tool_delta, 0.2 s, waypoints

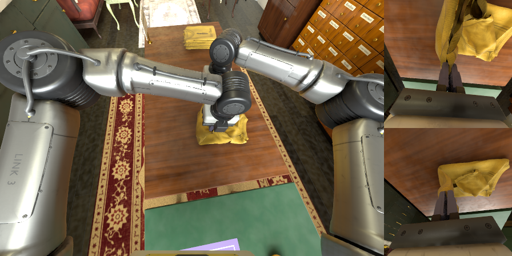R 78 393 340, -9 99 -8, 100 9 2, 3. L 73 394 204, -10 99 8, 100 10 2, 4. Base. Head 0 64. Camera 561, 0 90 44, 100 0 0

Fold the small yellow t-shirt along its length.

R500536501501500500497 L500535502501501500496 B500500500
